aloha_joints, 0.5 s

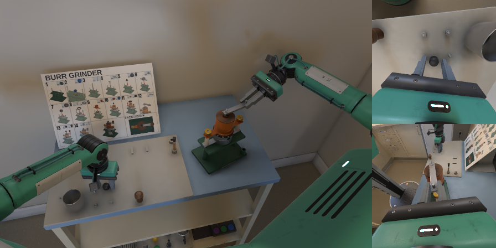R joints 87 39 -85 67 -32 84 -85, 671 -158 243, -30 83 -48, 94 35 1, 17. L joints 92 61 -110 103 86 -72 31, 558 366 22, 1 0 -100, 21 98 0, 40. Torso joints 587. Base. Camera 26 197 841, 69 -15 -71, -18 -98 3
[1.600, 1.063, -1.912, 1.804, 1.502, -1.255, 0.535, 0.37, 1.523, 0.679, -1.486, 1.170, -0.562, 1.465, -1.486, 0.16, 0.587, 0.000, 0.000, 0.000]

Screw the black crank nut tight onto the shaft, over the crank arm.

[1.611, 1.058, -1.903, 1.811, 1.512, -1.274, 0.560, 0.00, 1.522, 0.680, -1.485, 1.170, -0.561, 1.465, -1.487, 0.00, 0.587, 0.000, 0.000, 0.000]
